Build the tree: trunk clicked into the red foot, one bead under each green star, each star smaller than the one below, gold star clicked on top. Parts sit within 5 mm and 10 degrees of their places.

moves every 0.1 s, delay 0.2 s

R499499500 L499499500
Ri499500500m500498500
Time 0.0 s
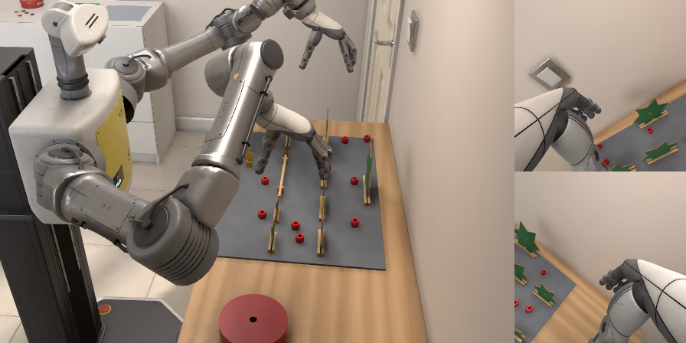C534 R518648478500600500600500496104t509490633i525612635m507613635r489613631e471630401 L546643591500600500400500504104t509510633i525388635m507387635r489387631e479641655

Ri497500500m499479498r500489501
Ri494500500m498453484r499455493
Ri493500499m500442458r499437468
Rm501460454r500448443
Rm502484468r500477450
Rr501495478
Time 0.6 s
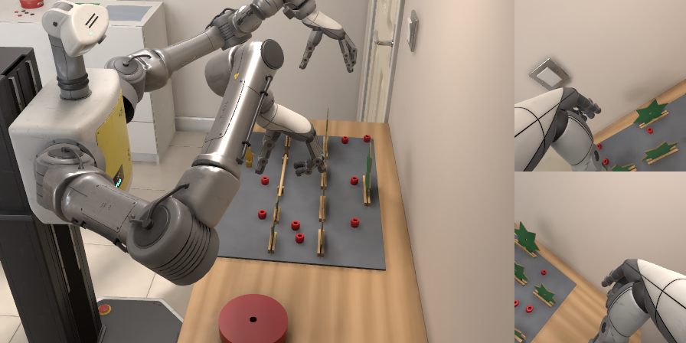C534 R518648478500600500600500496077t509490633i518612634m505554605r488555611e471630401 L546643591500600500400500504104t509510633i525388635m507387635r489387631e479641655

Rm500499493r501500493
Rr501501497
Rm500500497
Rt501504501i500493502
Rt501507501i499489502
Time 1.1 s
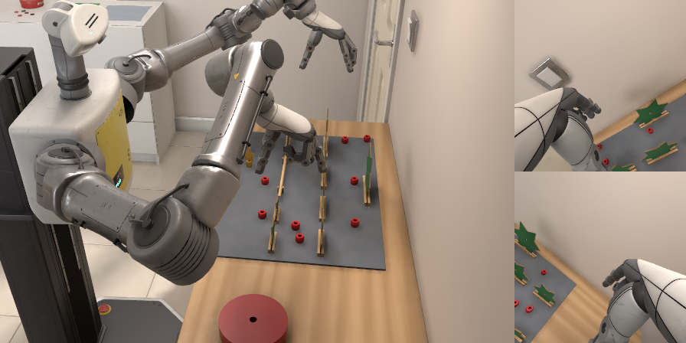C534 R518648478500600500600500496073t509490633i517612634m506547581r489543572e471630401 L546643591500600500400500504104t509510633i525388635m507387635r489387631e479641655

R499498500t501509500i499487501e498495500
Rt502510500i500489500e498495500
Rt501510500i500490496
Rt502510497i500490493
Rt502510493i500491490
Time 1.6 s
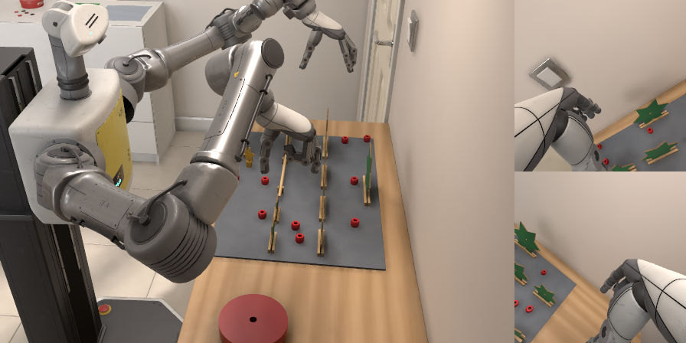C534 R518648478500600500600500496053t511502634i516596635m507547580r489544571e470628401 L546643591500600500400500504104t509510633i525388635m507387635r489387631e479641655

Rt502510490i500491491
Rt503510491i501491495
R498499500t502510495i501490499
R497499500t501509498i501490500
Ri501495500
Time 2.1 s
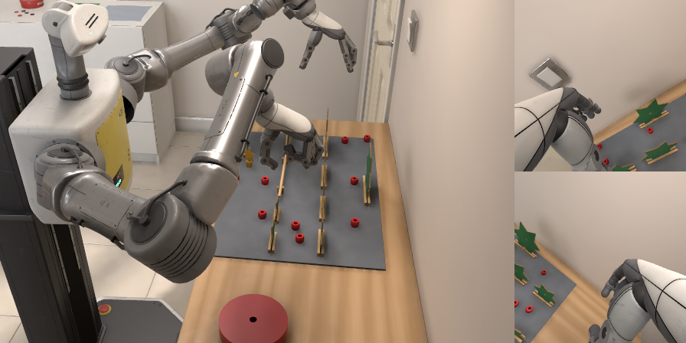C534 R518648478500600500600500496028t514519623i517579623m507547580r489544571e470628401 L546643591500600500400500504104t509510633i525388635m507387635r489387631e479641655

Rt501504500i501496500
Rt500503500
Rt501503500
Rt501505500
Rt500503499i500496498m500500499 B500503499
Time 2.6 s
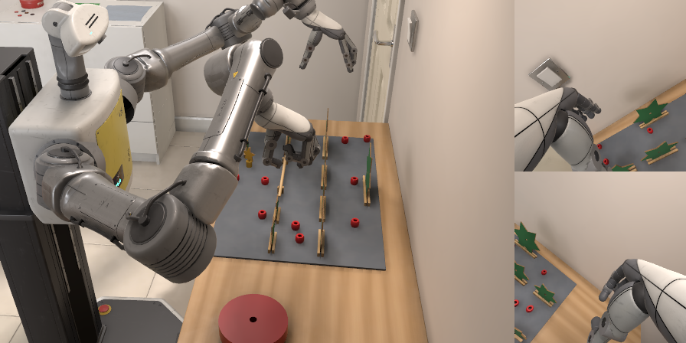C534 R517648478500600500600500496015t516527622i518571624m507547580r489544571e470628401 L546643591500600500400500504104t509510633i525388635m507387635r489387631e479641655

Rt500501500i499499500m500500499 B498510497
Rt500501500m500500501 B496520495
R498498503i500501501m500500501 B495531492
B493542489
B492550487
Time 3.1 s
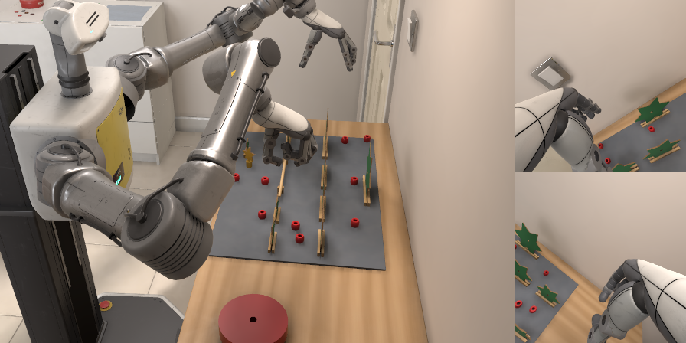C534 R517648480500600500600500495011t516531622i518569624m507547580r489544571e468628405 L546643592500600500400500505104t509510633i525388635m507387635r489387631e480641658

B491557485
B490562484
B490565483
B490566483
B490565483
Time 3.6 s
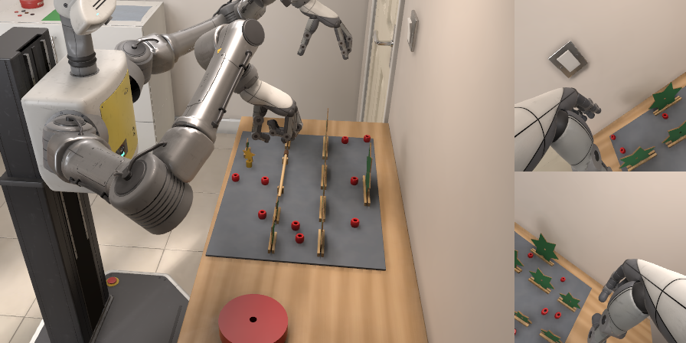C534 R510648505500600500599500490011t517531622i518570624m507547580r489544571e459628428 L546643616500600500401500510104t509510633i525388635m507387635r489387631e483641681

B490562483
B491557485
B492551487
B493543489
B494533491
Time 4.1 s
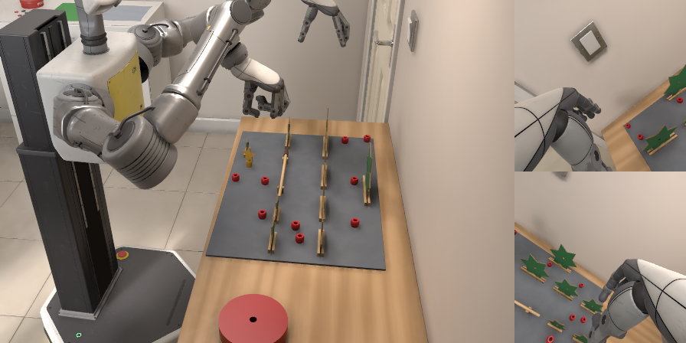C534 R505648532500600500599500484011t517531622i518570624m507547580r489544571e449628458 L547643640500600500401500517104t509510633i525388635m507387635r489387631e489641709

B496523494
B498512497
hold
hold
hold
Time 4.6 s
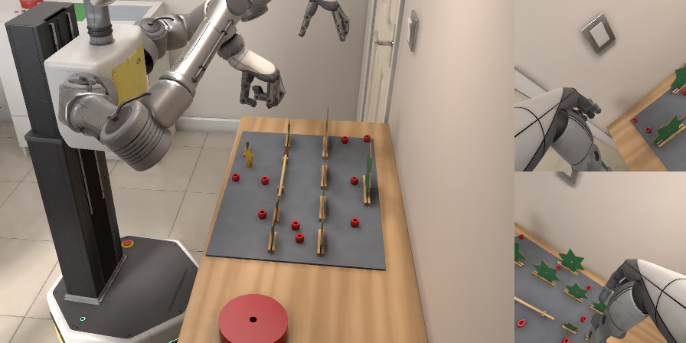C534 R503648543500600500598500481011t517531622i518570624m507547580r489544571e444628473 L548643650500600500402500519104t509510633i525388635m507387635r489387631e492641722

hold
hold
R499502501 L499502501
R499509499e501511500 L499509499e501511499
R499518499e501519500 L499517499e501519498
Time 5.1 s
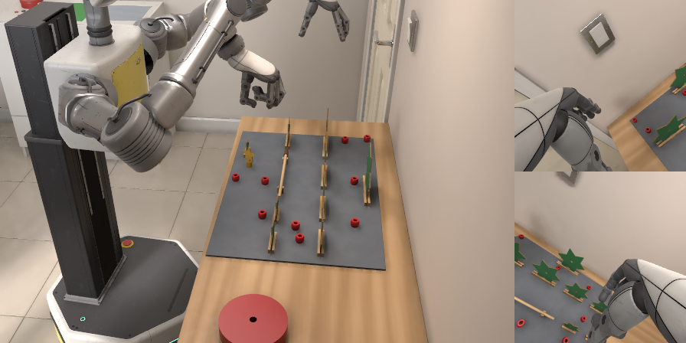C534 R503648542500600500598500481011t517531622i518570624m507547580r489544571e445628473 L548643649500600500402500519104t509510633i525388635m507387635r489387631e492641722

R499523500e501523500 L499523500e501524499
R499522500e501522500 L499522500e501522500
R499518500e501520500 L498518500e501519499
R498513500e501517501 L498512500e501516498
Re501511502 L499505500e502510497
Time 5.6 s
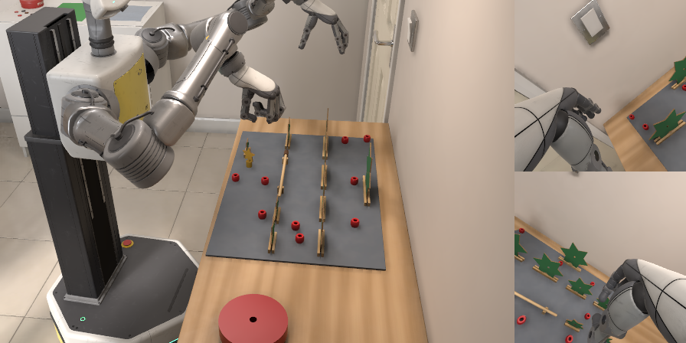C534 R503658542500600500598500481011t517531622i518570624m507547580r489544571e445637472 L548653649500600500402500519104t509510633i525388635m507387635r489387631e492649723

hold
hold
hold
hold
L501497503496503499500
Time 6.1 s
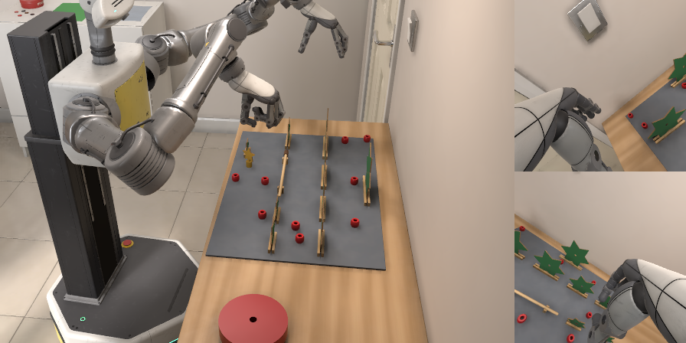C534 R503661542500600500598500481011t517531622i518570624m507547580r489544571e445641473 L548656649500600500402500519104t509510633i525388635m507387635r489387631e492653722

L503493506491508499500
R499499501 L508486513485514499500
L512480519481518500500
L513473524482521503500
L512469526485522506500
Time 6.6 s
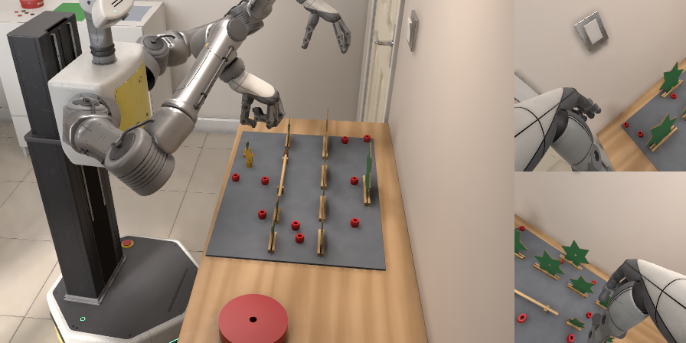C534 R503661542500600500598500481011t517531622i518570624m507547580r489544571e445641473 L551652652500599484406505533104t509510633i525388635m506387635r489387631e489656727

L508470522489520508500
L504476517494516509500
L501483511498511508500
L499490506499508506500
L498495502500504504500
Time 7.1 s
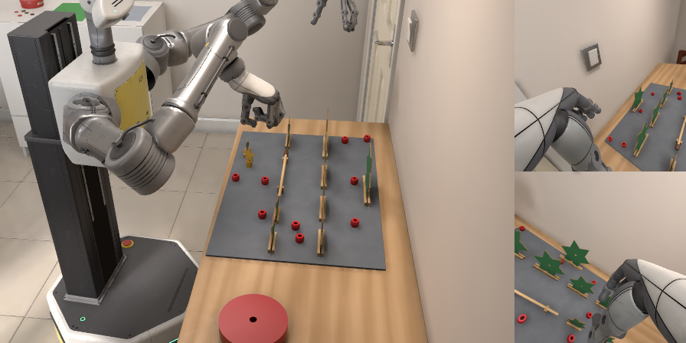C534 R503661542500600500598500481011t517531622i518570624m507547580r489544571e445641473 L555638663478592467422504563104t509510633i525388635m506387635r489387631e490654725

hold
hold
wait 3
L498499500
L497498500
hold
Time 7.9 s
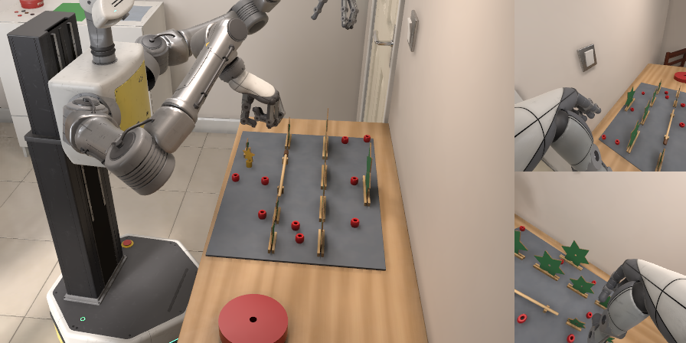C534 R503661542500600500598500481011t517531622i518570624m507547580r489544571e445641473 L555636664472590468426501567104t509510633i525388635m506387635r489387631e492651722

hold
hold
R500500502
R505503510501499499500e506498504
R513509523503498499500e513494510
R519516538505498499500e520490517 L499500500
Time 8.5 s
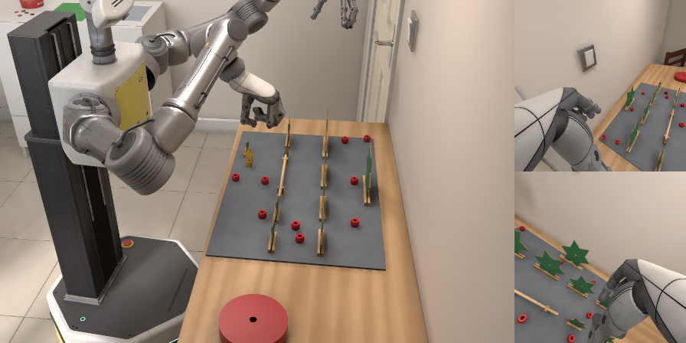C534 R503661542500600500598500481011t517531622i518570624m507547580r489544571e445641473 L554636664472590468426501567104t509510633i525388635m506387635r489387631e492651722

R523523549506497498500e524486523
R523527554507497498500e525483526
R519528552507497499500e524482528
R514527543506497499500e519483526
R510523532e514486521
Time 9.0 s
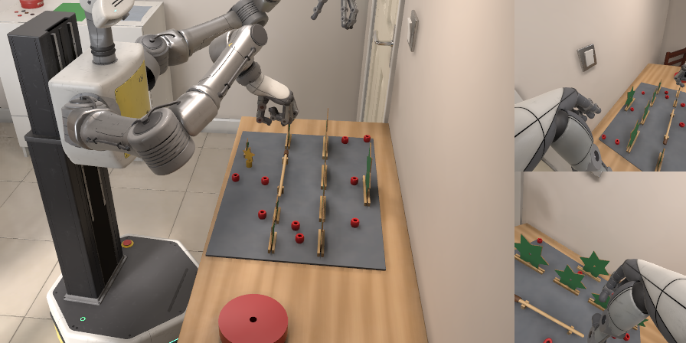C534 R514671564501600508599500486011t517532622i518570624m507547580r489544571e455634483 L555636664472590468426500567104t509510633i525388635m506387635r489387631e492651722

R505515519503499499500e509491515
R502506508e503497505
hold
hold
hold
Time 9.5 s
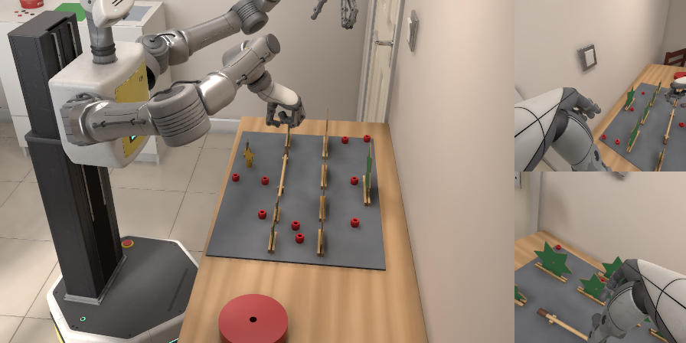C534 R519681579501599514599501489011t517532622i518570624m507547580r489544571e462627493 L555636664472590468426501567104t509510633i525388635m506387635r489387631e492651722

R498506499500501499500
R498514497501502498500
R498529493504502498500
R497543490508501498500
R497548491509499499500
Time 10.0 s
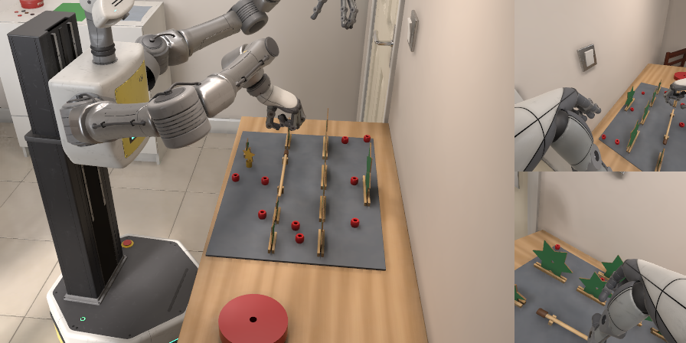C534 R519684579503599515599499487011t517532622i518570624m507547580r489544571e462629492 L555636664472590468426501567104t509510633i525388635m506387635r489387631e492651722

R498544493509499500500
R499533497506499500500
R498522500
R498511501501500499500
R499503500
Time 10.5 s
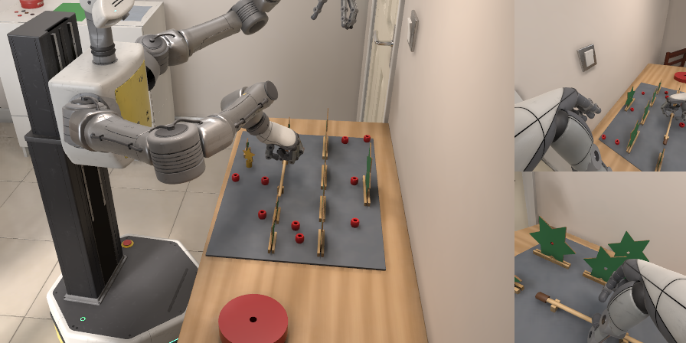C534 R519706576503596528599500488011t517532622i518570624m507547580r489544571e460644484 L555636664472590468426501567104t509510633i525388635m506387635r489387631e492651722

hold
hold
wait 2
R499506501
R499513502
R499517502
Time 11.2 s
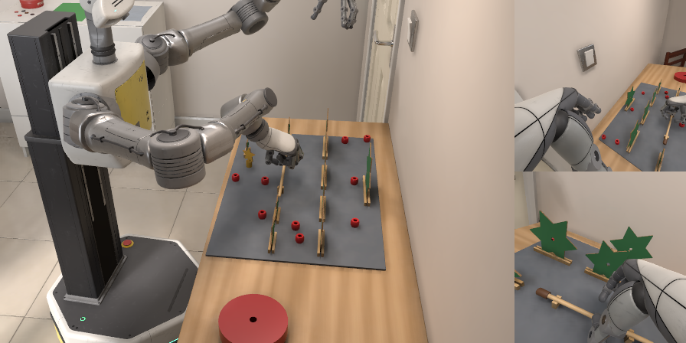C534 R519709576504596529599500488011t517532622i518570624m507547580r489544571e460646484 L555636664472590468426501567104t509510633i525388635m506387635r489387631e492651722

R499516501t500501500i500498500
R499510501t501505500i501495500
R499506501i501495500
R499503500t501505500i501494500
Rt501505500i500495500
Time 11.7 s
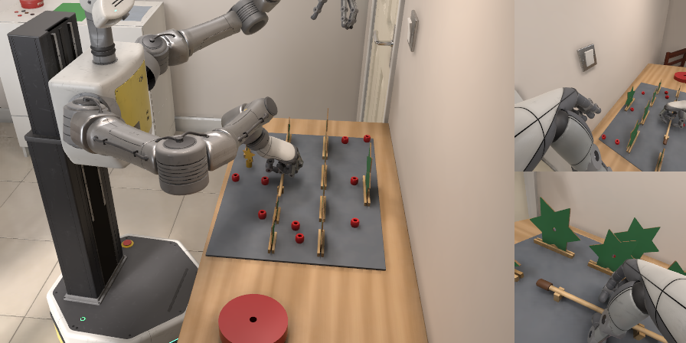C534 R519717577504596529599500488010t517532622i518569624m507547580r489544571e462651485 L555636664472590468426501567104t509510633i525388635m506387635r489387631e492651722

R499500499i500494500
Rt501505500i500494499e501496502
Rt500499500i500497499
Rt501508497i502492495m500500498r500500499
Rt502517493i504484490m500500496r500500497
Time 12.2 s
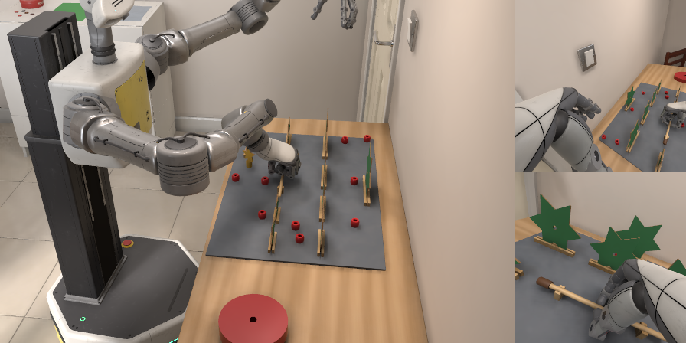C534 R519718577504596529599500488000t518540622i519560625m507547580r489544571e463651485 L555636664472590468426501567104t509510633i525388635m506387635r489387631e492651722

Rt503524489i505479486r500500497
R499497500t502523489m500500497r500500497
R499490500t502522489m500500497r500500497
R499482498499500500500t502522490m500500497r500500497
R501474489496501500500t502522490i504480488m500500497r500500497
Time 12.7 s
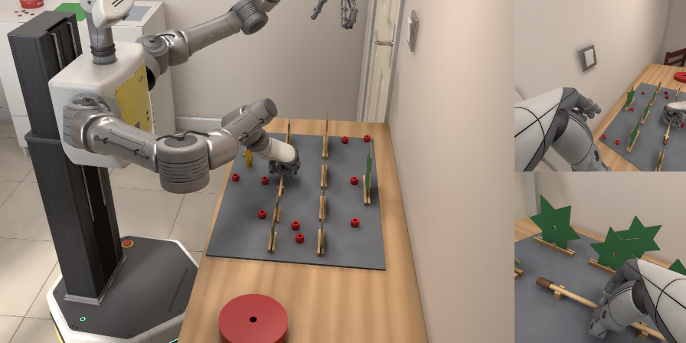C534 R519718577504596529599500488000t518542621i519558623m507547576r489544568e463650486 L555636664472590468426501567104t509510633i525388635m506387635r489387631e492651722

R503471479491502501500t502522490m500500497r500501497
R504471466485504501500t502522489m500500497r500501497
R504474455480505501500t502522489i504480487m500500497r500501497
R502477448478506502500t502522489m500501497r500501498
R500479445478506503500t502522489r500501498
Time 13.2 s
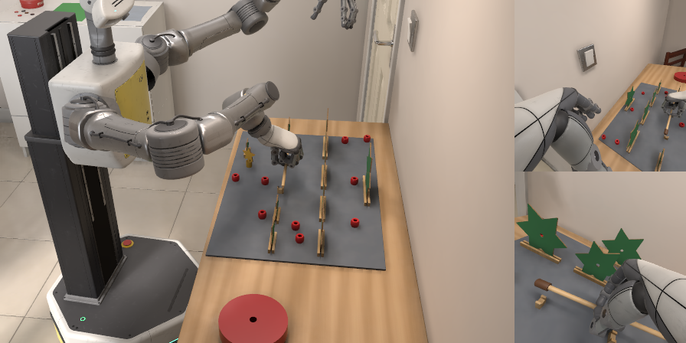C534 R520705568504599516599498484000t518542622i520558623m507547571r489545563e459640485 L554636664472590468426501567104t509510633i525388635m506387635r489387631e492651722

R498481443479506503500t502522489m500501498r500501499
R496483443480506503500t502522489m500501499
R495484442480505504500t502522489
R494486442481505504500t502522488
R492487441481506504500t502522488
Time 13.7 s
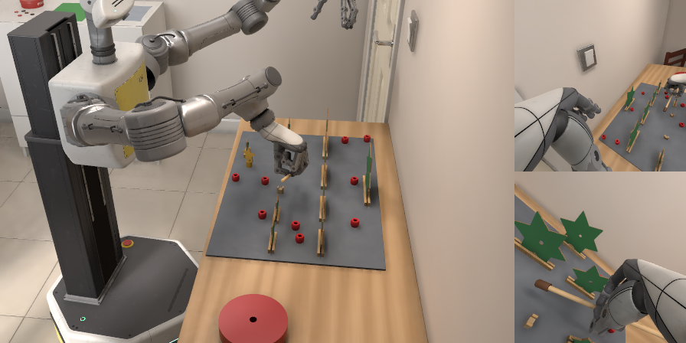C534 R521695538500598478597494475000t518542622i520558623m507548568r489546560e451629482 L555636664472590468426501567104t509510633i525388635m506387635r489387631e492651722

R491488441482506505500t502522488e484491493
R489489442483505505500t502522488
R488490442483505505500t502522488
R487491442483505506500t502522488
R486492442484505506500t502522488
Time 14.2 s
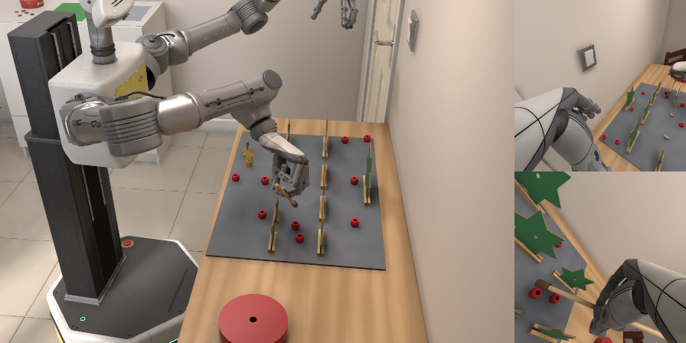C534 R517687505490585449595492468000t518542622i520558623m507549568r489546560e440624476 L555636664472590468426501567104t509510633i525388635m506387635r489387631e492651722

R484492442484504506500t502522488
R483493441484504506500t502522488
R482495442484504507500t502522488
R481496442484504508500t502522488
R480498444484503509500t502522488
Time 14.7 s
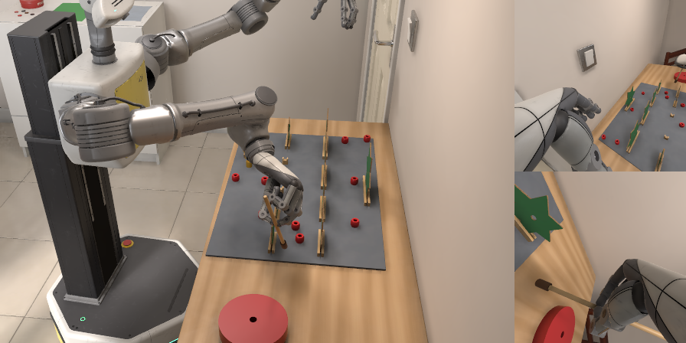C534 R510682473477566428593492463000t518542622i520558623m507549568r489546560e429624471 L554636664472590468426501567104t509510633i525388635m506387635r489387631e492651722

R479501448484502509500t502522488e488503495
R482505457485502509500t502522488
R486508469487501508500t502522488
R491512483491500506500t502522488
R495514493495500503500t502522488
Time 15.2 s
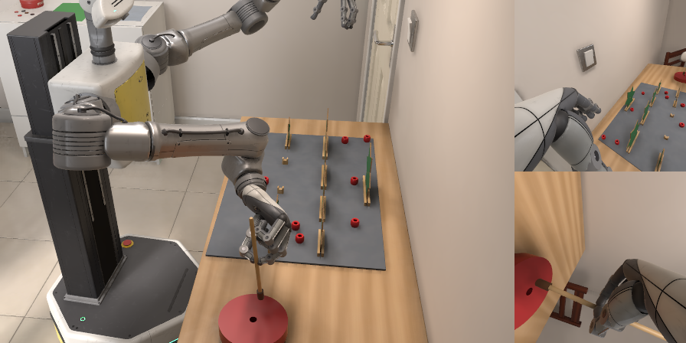C534 R500681444464539415591496459000t518542622i520558623m507549568r489546560e421626467 L554636664472590468426501567104t509510633i525388635m506387635r489387631e492651722

R498509499t502522488
R499503500t502522488
Rt502523488
Rt502523488
R499499501t502523488 L499499500
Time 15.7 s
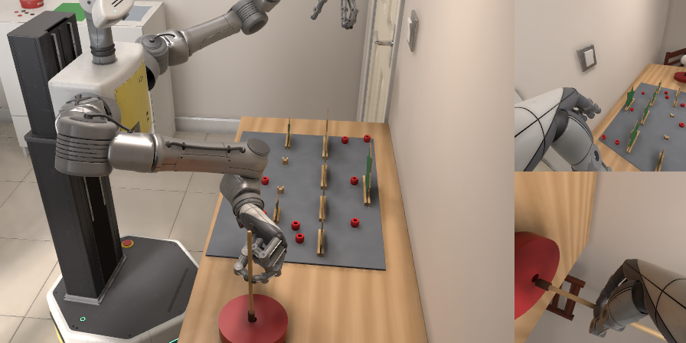C534 R498686439462529412591497459000t518542622i520558623m507549568r489546560e422629466 L555636664472590468426500567104t509510633i525388635m506387635r489387631e492651722

R501499504t502523488
R503499506499500501500t502523488i504480488
R502499505t502523488
Rt502523487
Rt502523487
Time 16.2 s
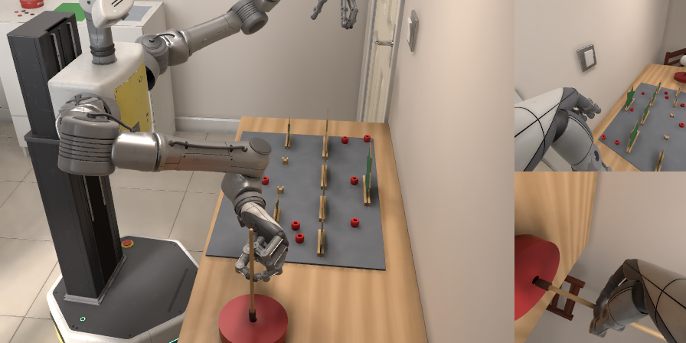C534 R499686441462528412591497460000t518542622i520558623m507549568r489546560e424628467 L555636664472590468426501567104t509510633i525388635m506387635r489387631e492651722

Rt502523487
Rt502523487
Rt502523487
Rt502523487
Rt502523487
R499499500501500499500t502523487
R499501500t502523487
R499503500t502523487
R500504500t502523487i504481488
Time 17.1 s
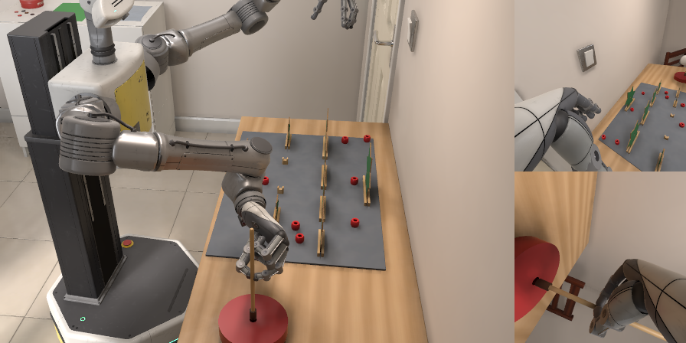C534 R499686441462529412591497459000t518542622i520558624m507549568r489546560e424628467 L555636664472590468426501567104t509510633i525388635m506387635r489387631e492651722

R500504500t502523487
R499504501t502523487
R498504501t502523487
R499504500t502523487
R499504500t502523487
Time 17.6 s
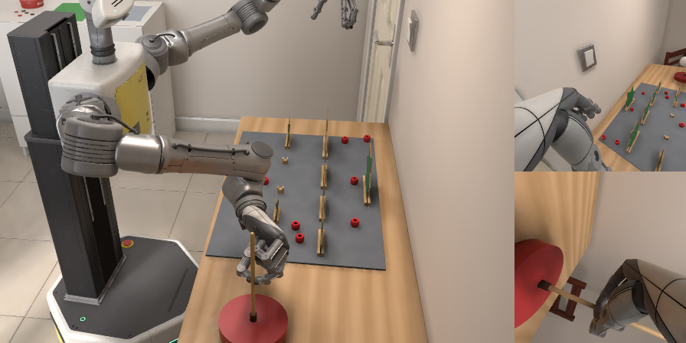C534 R499689441462529412591497460000t518542622i519558624m507549568r489546560e425629467 L555636664472590468426501567104t509510633i525388635m506387635r489387631e492651722

R499504500t502523487
R499504500t502523487
R499504500t502523487
R499503501t502523487
R499501501t502523487
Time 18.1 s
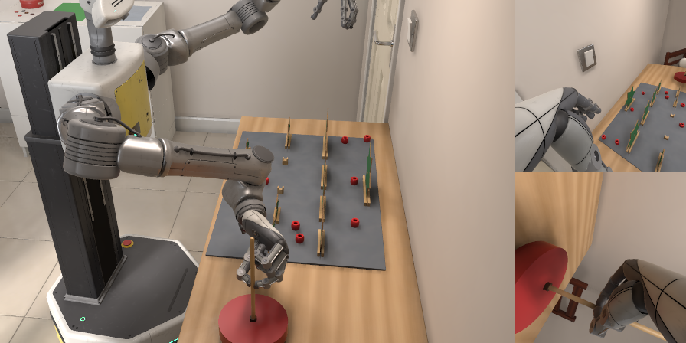C534 R499691441462529412591497459000t518542622i519558624m507549568r489546560e426630467 L555636664472590468426501567104t509510633i525388635m506387635r489387631e492651722

Rt502523487
Rt502523487
R499499500t502523487
R499500500t502523487
R499502500t502523487
R499504500t502523487
R499506500t502523487
R499507500t502523487
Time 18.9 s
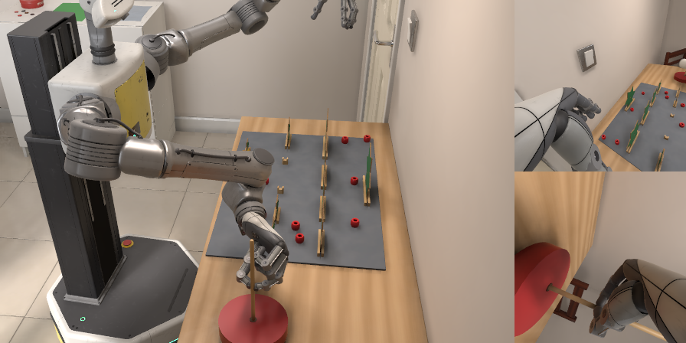C534 R499693441462529412591497459000t518542622i519558623m507549568r489546560e427631467 L555636664472590468426501567104t509510633i525388635m506387635r489387631e492651722

Rt502523487
R499506499t502523487
R499507499t502523487
Rt503522489i505479486
Rt503522489
R499507499t503522489
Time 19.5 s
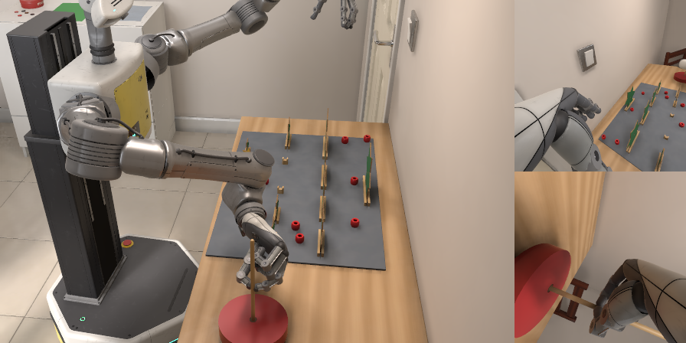C534 R499693441462529412591496459000t518542622i519558624m507549568r489546560e427631467 L554636664472590468426501567104t509510633i525388635m506387635r489387631e492651722

Rt503522489
Rt503522489
Rt503522488
Rt503522488
Rt503522489
Rt503522489
R499500499500500500500t503522489
Rt503522489
R499499500500500501500t503522488
R499496500t503522488
R499494500t503522488
R499494501t503522489
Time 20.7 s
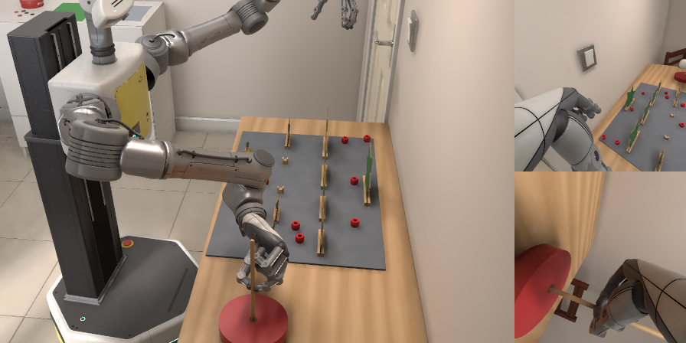C534 R499693441462529412591497459000t518542622i519558623m507549568r489546560e427631467 L555636664472590468426500567104t509510633i525388635m506387635r489387631e492651722

R498495501t503522489
Rt503522489
Rt503522488
Rt503522488
Rt503522488
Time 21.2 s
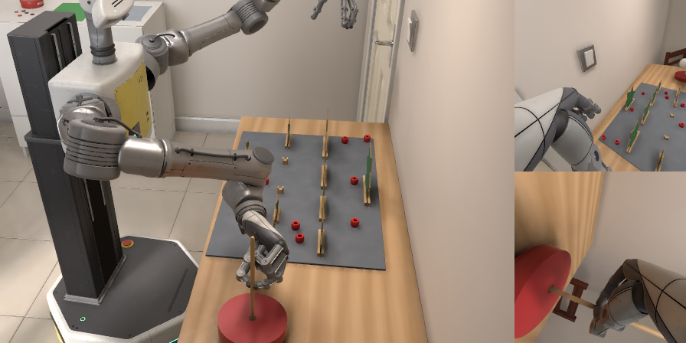C534 R499692441462529412591497459000t518542622i519558623m507549568r489546560e426631467 L555636664472590468426501567104t509510633i525388635m506387635r489387631e492651722

Rt503522489
Rt503522489
Rt503522488
Rt503522488
Rt503522488
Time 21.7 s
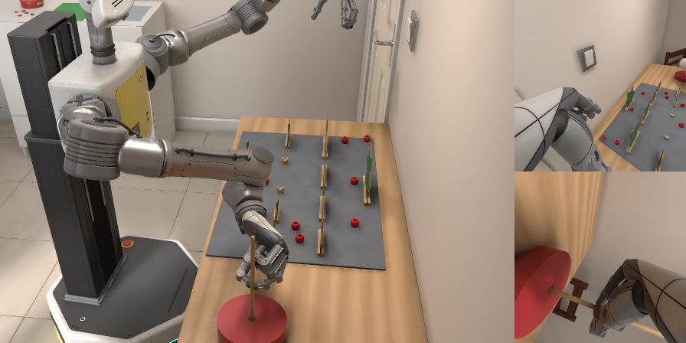C534 R499692441462529412591497459000t518542622i519558623m507549568r489546560e426631467 L555636664472590468426500567104t509510633i525388635m506387635r489387631e492651722

Rt503522489
R499500501t503522489
R499502501t503522488
R499502501t501512495i502489494
R499501501t500500499i500499500
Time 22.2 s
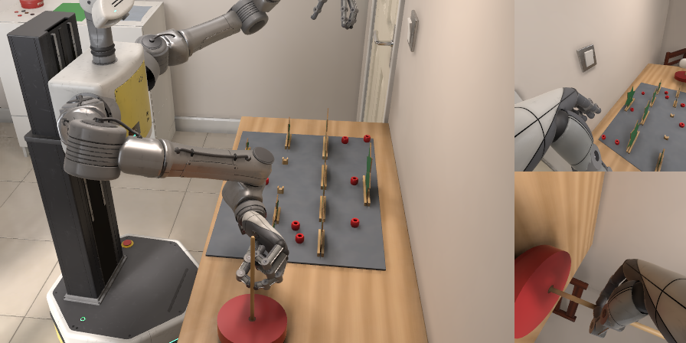C534 R499692441462529412591497459000t518542622i519558623m507549568r489546560e426631467 L555636664472590468426501567104t509510633i525388635m506387635r489387631e492651722

Rt500499500i500501500
hold
R499499500t500499500i500501500
Ri500502500
Rt499495500i499506500m500500501
Rt499492500i499509500m500499506r500498505
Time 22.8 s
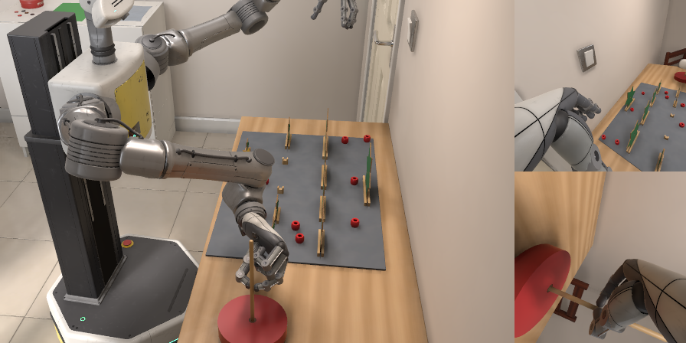C534 R499693441462529412591497459000t518540622i519559624m507549568r489546560e427631467 L555636664472590468426501567104t509510633i525388635m506387635r489387631e492651722

Rr500499506
Rt499497500m500500506r500499507
Rm500500506r500499506
Rt500499501i499503502
Rt498492506i498512508
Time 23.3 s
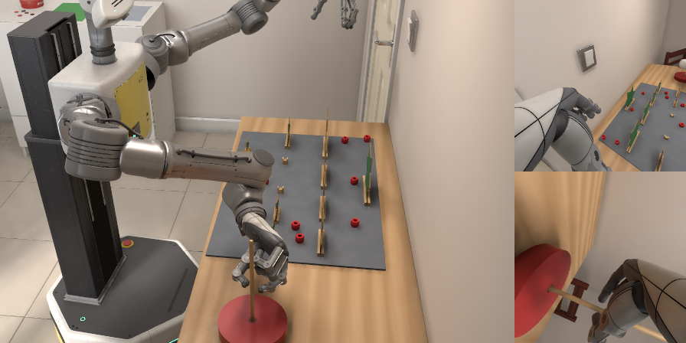C534 R499693441462529412591497459009t517533622i518568624m507548575r489545567e427631467 L555636664472590468426501567104t509510633i525388635m506387635r489387631e492651722

Rt495477512i497527512m500500502
Rt493465510i498532509r500500501
Rt494468503i500526502
Ri501516498
Rt499491498
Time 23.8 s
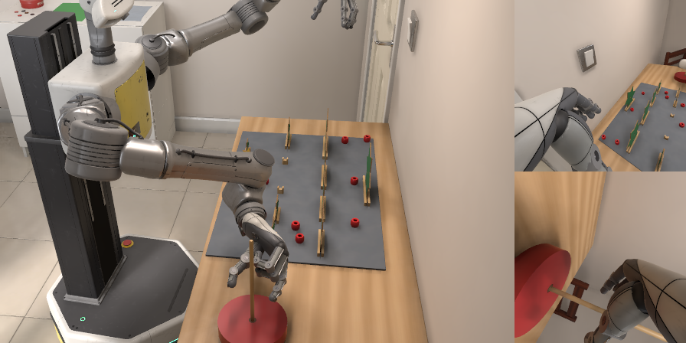C534 R499693441462529412591497459055t511504636i515602637m507548580r489544571e427631467 L555636664472590468426501567104t509510633i525388635m506387635r489387631e492651722

hold
hold
hold
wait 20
R503498508501500499500t500503501i500495502
R509497516504500498500t501506501i500491502
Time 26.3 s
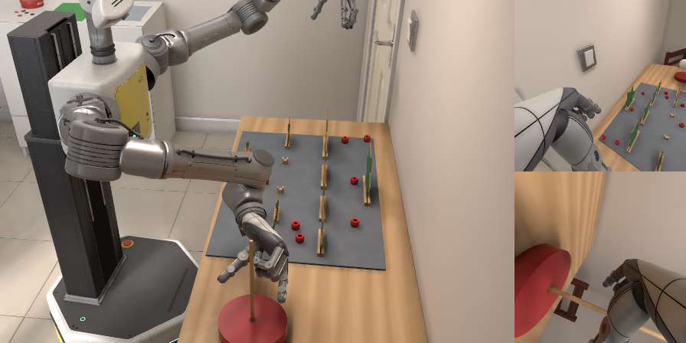C534 R499693441462529412591497459074t509490633i516612634m507548580r489544571e427631467 L555636664472590468426501567104t509510633i525388635m506387635r489387631e492651722

R518494521511500496500t501509501i500489501
R527491523518500493500t502510500i500489500
R535490526523500491500t501509499i500491499
R541492527526500490500t501509500i500491500
R544494527526500490500t501509500i500491500
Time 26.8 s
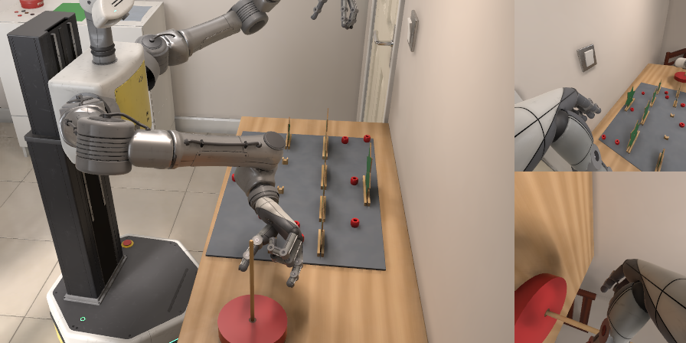C534 R509691451465548420591499459055t511501634i516598636m507548580r489544571e430630469 L555636664472590468426501567104t509510633i525388635m506387635r489387631e492651722

R544496528526500489500t501510500i500490500
R543497530526499488500t502510500i500489500
R542500531526499488500t501510500i500489500
R539503532526499488500t501509500i500495500
R537506534526498488500t501507500i500495500
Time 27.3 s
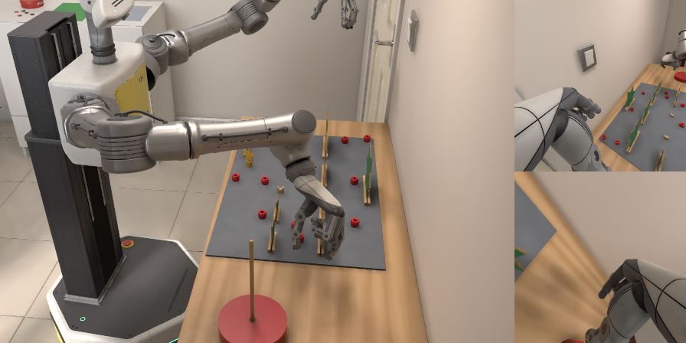C534 R533691469477585453591503459032t513516634i516582636m507548580r489544571e439631473 L555636664472590468426501567104t509510633i525388635m506387635r489387631e492651722

R534508535525498488500t500503500i500499500
R531510537525498488500t500505499i501488498m500499499r500500499
R526514538526498488500t500499500i500498500m499499501r500500501
R521517539526498487500t501502500r500500501
R515520539526498487500t500507499i500496499m499500500r500500499
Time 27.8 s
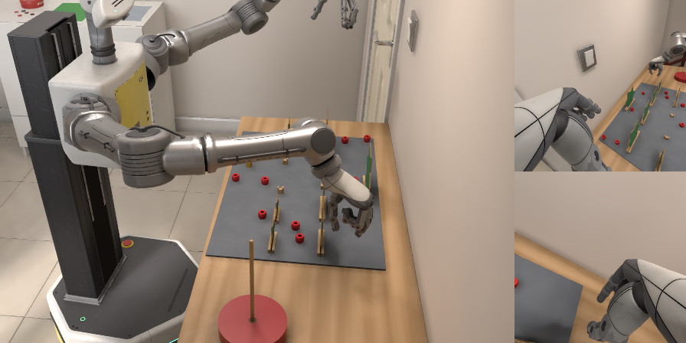C534 R553696491495600497593504463018t514525634i517571635m507547579r489544571e447640475 L555636664472590468426501567104t509510633i525388635m506387635r489387631e492651722

R510522538525497488500t501517496i502484495m500500497r500500497
R505522531522497490500t500500501i500502500m500501500r500499500
R501521524517497492500i499508502r500500501
R499517516512498495500m500500502
R499512510507499497500e499513499
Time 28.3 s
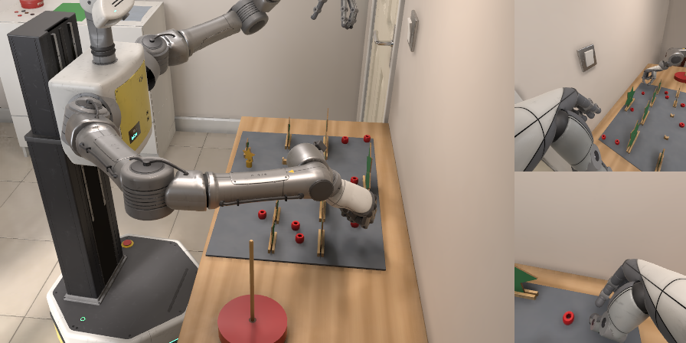C534 R560706512512591539595501469009t516532633i517568634m506547579r489543570e447655472 L555636664472590468426501567104t509510633i525388635m506387635r489387631e492651722

R499507505503500498500
hold
hold
hold
R500504506
